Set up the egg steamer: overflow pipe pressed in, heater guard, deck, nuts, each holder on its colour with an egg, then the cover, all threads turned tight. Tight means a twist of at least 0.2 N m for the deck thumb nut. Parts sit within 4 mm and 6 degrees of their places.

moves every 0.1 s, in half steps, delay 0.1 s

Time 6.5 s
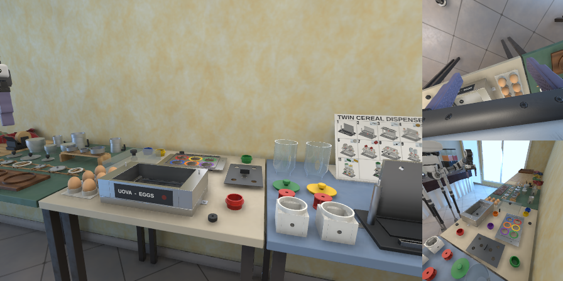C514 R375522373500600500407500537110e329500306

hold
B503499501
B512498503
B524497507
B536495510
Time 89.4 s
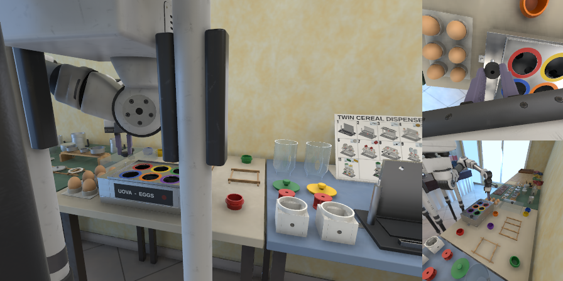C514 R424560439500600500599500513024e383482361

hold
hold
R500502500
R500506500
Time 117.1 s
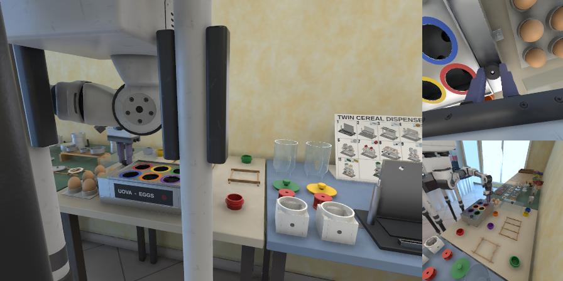C514 R424569439500600500407500537024e378504362

R500500500500500500511
hold
hold
hold
R500500500500492500500
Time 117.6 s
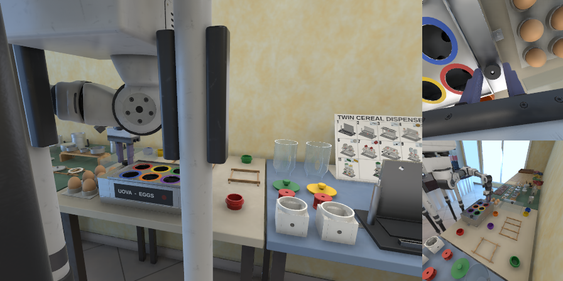C514 R424569439500600500407500537035e378504362

R500500500500452500500
R500500500500408500500
R500500500500388500500
R500500500500386500500
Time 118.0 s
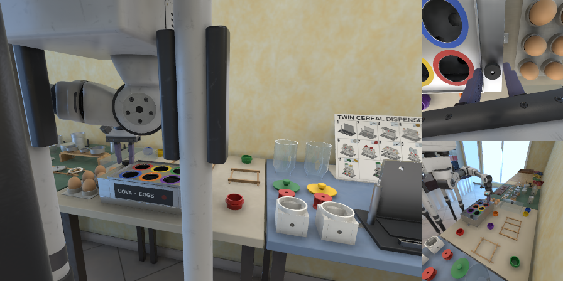C514 R424569439500600500402500481035e378503361

R500500500500386500500
R502500499500384500500e502496499
R502500499500384500500
R500498500500384500500
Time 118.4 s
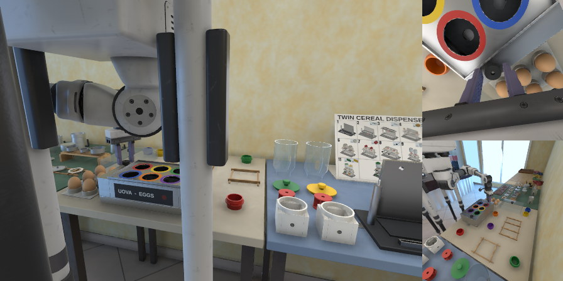C514 R424569439500600500451500413035e379501361

R498498501500386500500e500494500
R500500500500386500500
R500502500500384500500
R500502500500384500500
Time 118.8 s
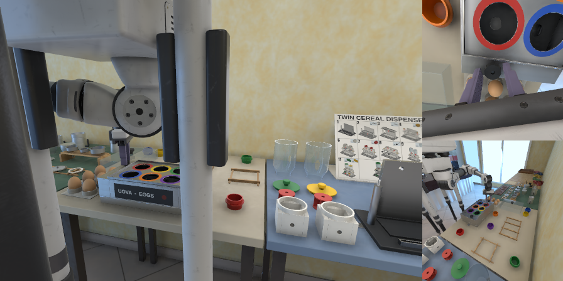C514 R424569439500600500536500407035e379499362

R500500500500386500500
R500498500500386500500e502494504
R500500500500384500500
R500500500500384500500
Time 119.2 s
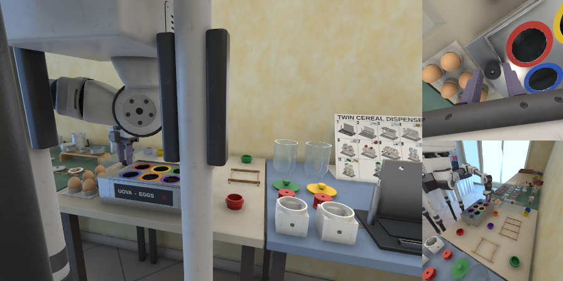C514 R424569439500600500594500467035e379497362

R500500500500386500500
R500500500500386500500
R500500500500384500500
R500500500498384501500
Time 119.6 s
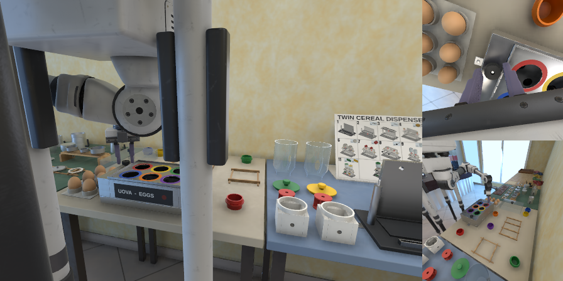C514 R424569439501600500586499551035e380494362

R500500500498386501500e502490504
R500500500501394502500
R500500500500432500500
R500500500500476500500
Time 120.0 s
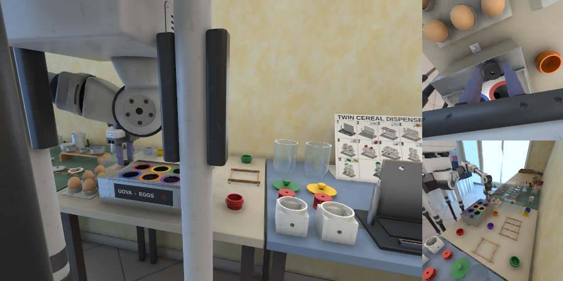C514 R424569439500600500531500595035e380492362

R500500500
hold
R500500500500500500465
hold
hold
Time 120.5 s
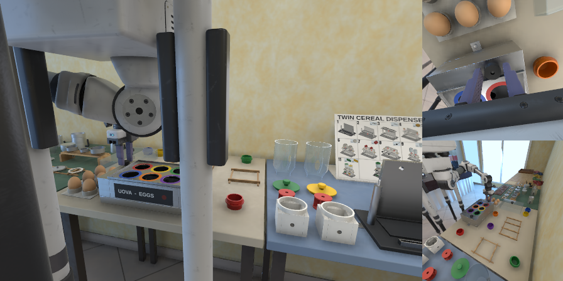C514 R424569439500600500530500596030e380491362

hold
hold
hold
R500500500500508500500
R500500500500548500500
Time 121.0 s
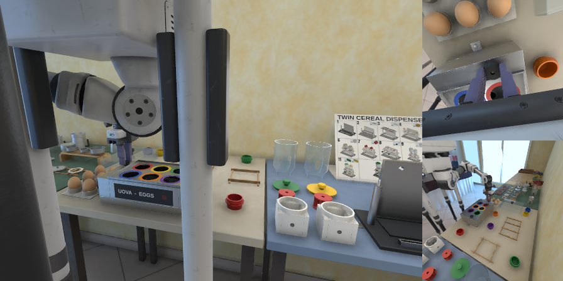C514 R424569439500600500532500595025e380491362

R500500500500590500500
R500500500500608500500
R500500500500612500500
R500500500500614500500e496520497
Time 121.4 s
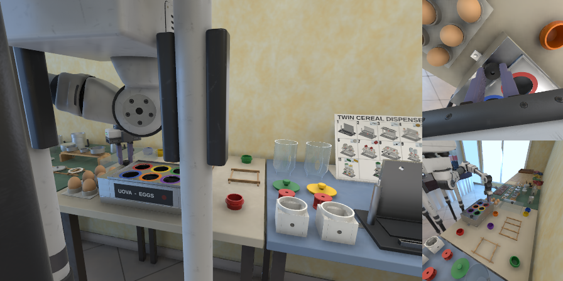C514 R424569439500600500588500548025e380494362

R500500500499614498500
R500500500499614498500
R500500500500614500500
R500500500502612499500
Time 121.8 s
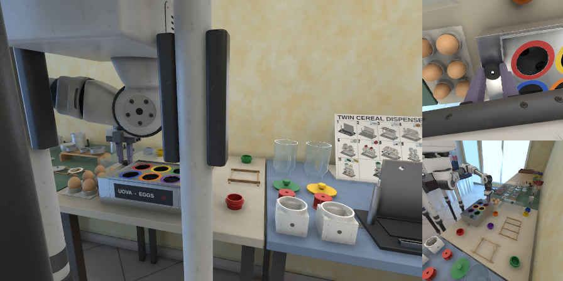C514 R424569439500600500593500464025e379497362

R500500500499612498500
R500500500499614498500
R500500500499614498500
R500500500499612498500
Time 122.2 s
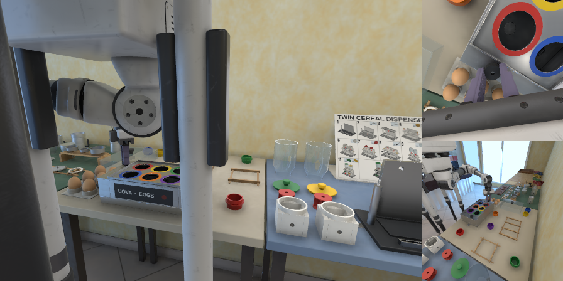C514 R424569439500600500534500406025e379499362

R500500500499612498500
R500500500499614498500e498518501
R500500500500614500500
R500500500500612500500
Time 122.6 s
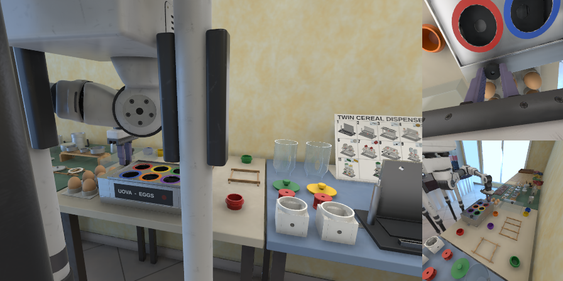C514 R424569439500600500452500412025e378502361

R500500500500608500500
R500500500500580500500
R500500500500550500500
R500500500500536500500
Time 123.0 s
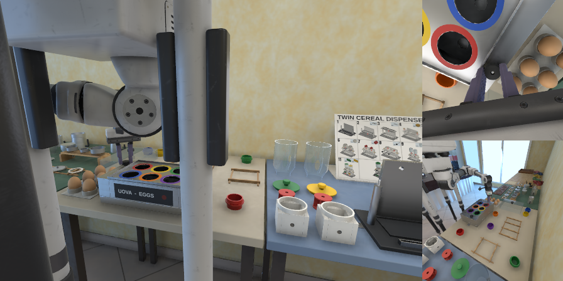C514 R424569439500600500410500456025e378502361

R500500500500534500500
R500500500500534500500
R500500500500532500500
R500500500500520500500
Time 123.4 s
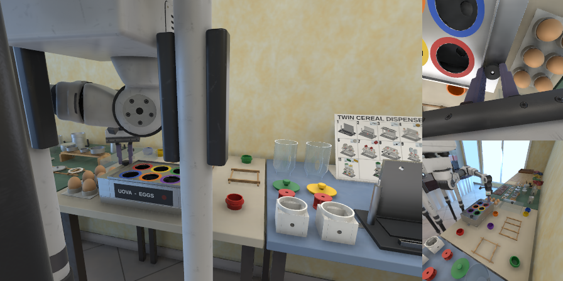C514 R424569439500600500402500479024e378503361

hold
hold
R500500500500508500500
R500500500500516500500
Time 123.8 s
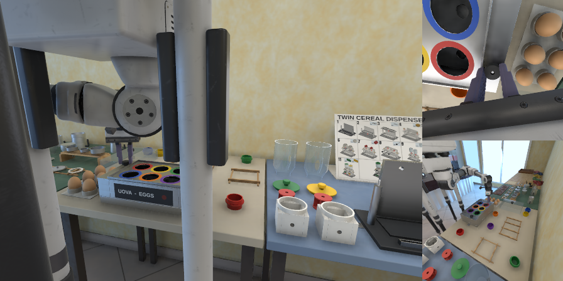C514 R424569439500600500401500484024e378503361

R500500500500518500500
R500500500500516500500
R500500500500512500500
hold
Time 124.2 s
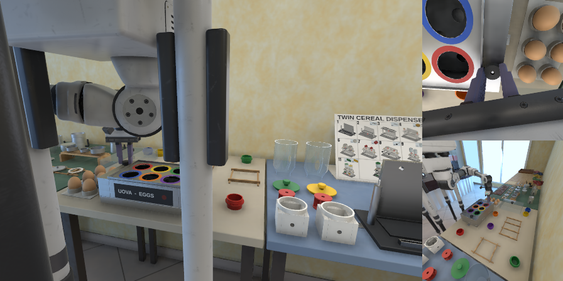C514 R424569439500600500400500494024e378503361

hold
R500500500500502500540
R500500500500502500540
R500500500500502500540
R500500500500502500540
R500500500500500500534
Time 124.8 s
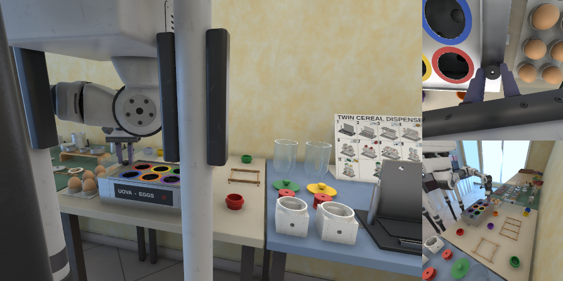C514 R424569439500600500400500495041e378503361

hold
hold
hold
R500496500
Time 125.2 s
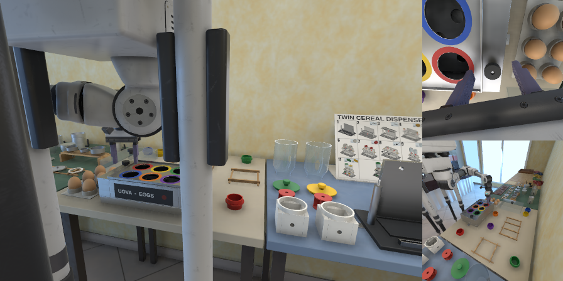C514 R424569439500600500400500495068e378503361

R503478501
R510460506
R534454521
R558456537
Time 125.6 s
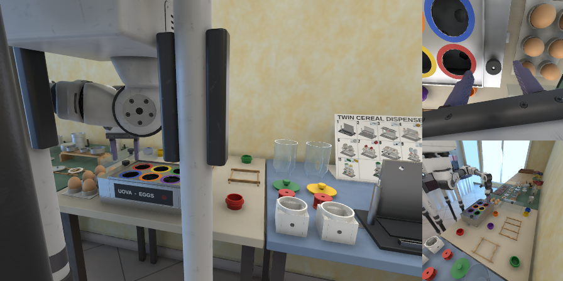C514 R425563440500600500400500495068e379499365

R576466548
R585478552
R590488554
R591492556
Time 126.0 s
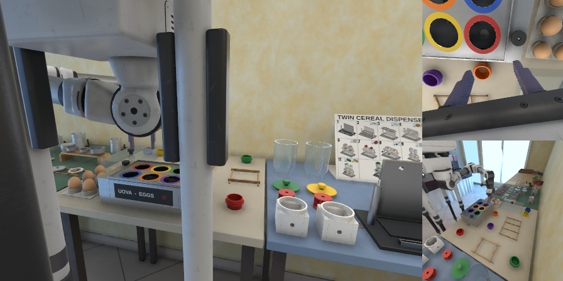C514 R442557451500600500400500495068e383495387

R591496556
R590500554
R588504555
R589506557
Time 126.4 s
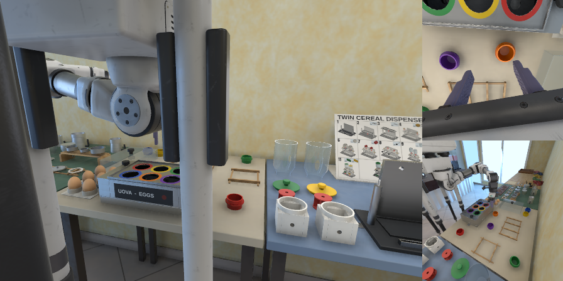C514 R462556463500600500400500495068e393493410

R589506557
R590508554
R590510554
R588512555
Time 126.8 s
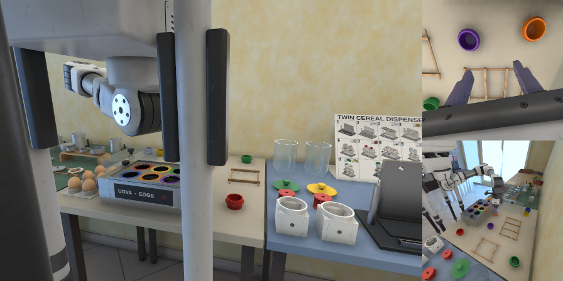C514 R482558475500600500400500495068e408494429

R588514555
R588514555
R590516554
R588518555
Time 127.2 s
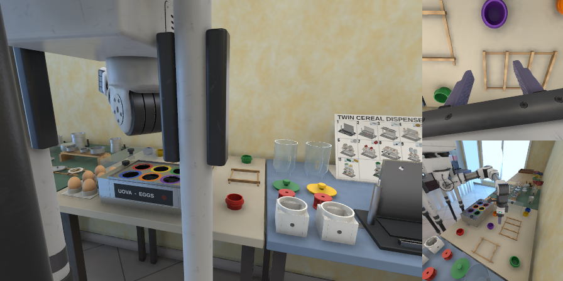C514 R502561487500600499400500495068e427497443

R588520555
R587520553
R586524554
R586526554
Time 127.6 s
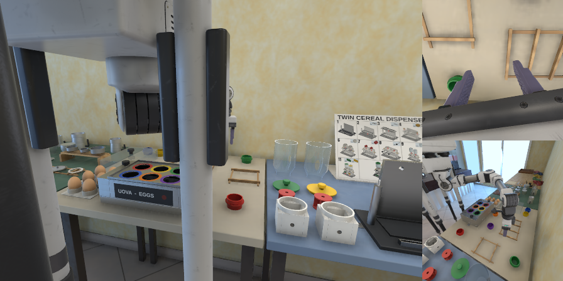C514 R521565499500600499400500495068e449501451

R586530554
R583534553
R579540551
R569544545
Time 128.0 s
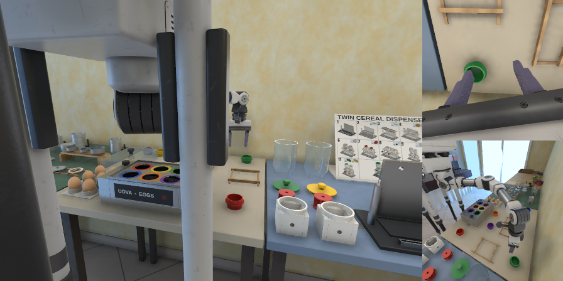C514 R540572511500600499400500495068e474508454

R546544532
R526538518
R509522509
hold
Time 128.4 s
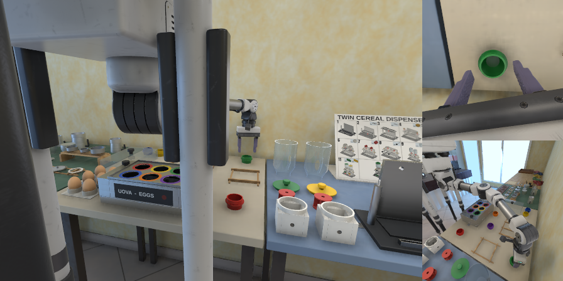C514 R549581516500600499400500495068e487513452

hold
hold
hold
R497512504
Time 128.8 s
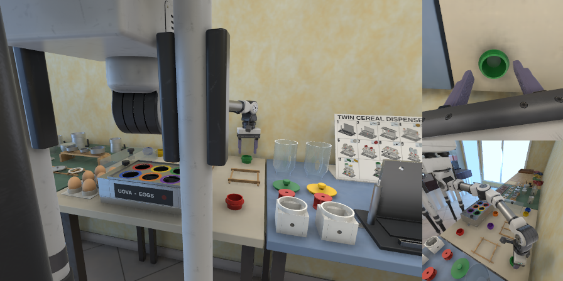C514 R549581516500600500400500495068e486513452

R497526506
R498530505
R499526503
R500516500
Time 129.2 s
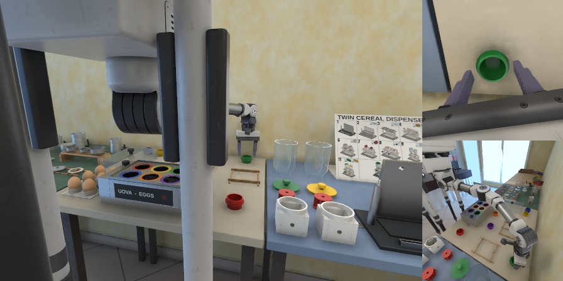C514 R549586517500600500400500495068e488516452

hold
hold
hold
R500500500500500500479
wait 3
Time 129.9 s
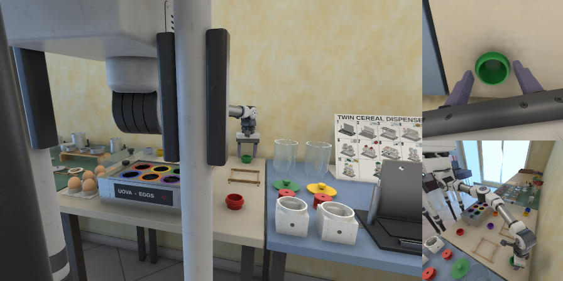C514 R549588517500600500400500495068e488517452

hold
hold
hold
R500500500500500500494
R499488498
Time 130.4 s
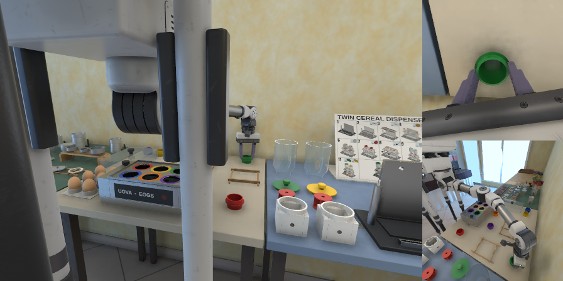C514 R549588517500600500400500495051e488517452

R499468494500498500500
R498448479500496500500
R493434454500492500500
R492430434500490500500
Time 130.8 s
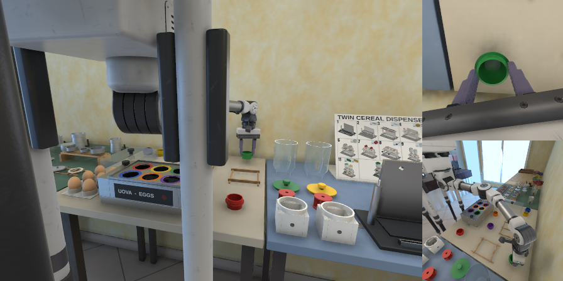C514 R548577512500600501400500491051e480510453

R491438419498490501500
R489448408498490501500
R489454404497490499500
R489458399497490499500
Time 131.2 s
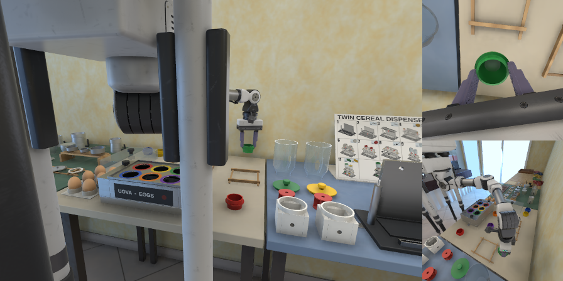C514 R546565493500600501401500484051e465501453

R488464397498490501500
R490468396498490501500
R490472396498490501500
R490474396497492499500
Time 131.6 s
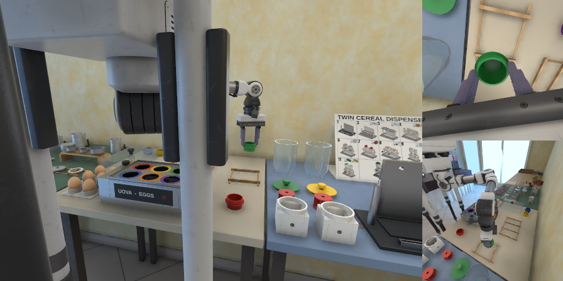C514 R544558471500600501403500476051e456494452

R489478395497490499500
R489480395498490501500
R489482395498490501500
R489486395498490501500
